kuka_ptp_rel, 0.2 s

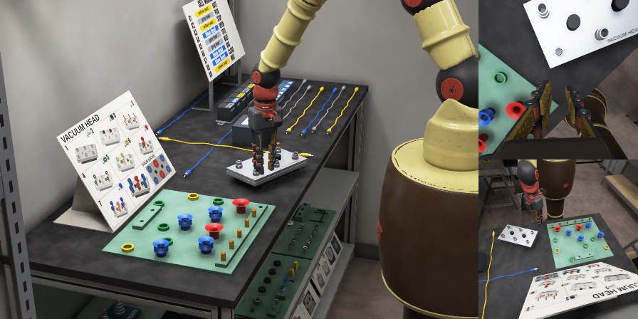R joints 42 32 36 80 -1 31 24, 477 -403 108, 0 -1 -100, -90 -43 1, 26. Torso joints 414. Camera 510 1630 1006, 2 -92 -40, -100 -2 -1

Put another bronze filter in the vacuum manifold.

PTP_REL {A1 -4.12, A2 -2.11, A3 1.65, A4 2.98, A5 -0.01, A6 -2.40, A7 3.36}
